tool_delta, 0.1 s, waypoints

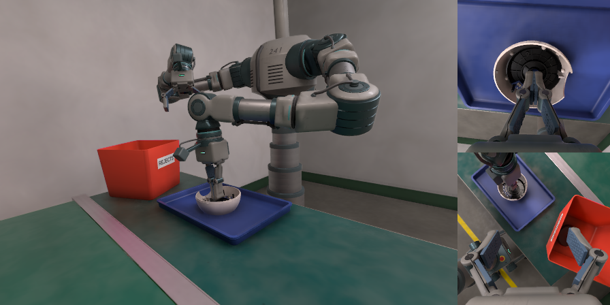R -140 4 759, 6 83 -56, -99 0 -10, 96. L -43 219 582, 6 100 -5, -70 8 71, 0. Camera 264, -1 19 98, 100 6 0

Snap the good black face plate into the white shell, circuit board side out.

R500500500501499499499 L500500499500500511501
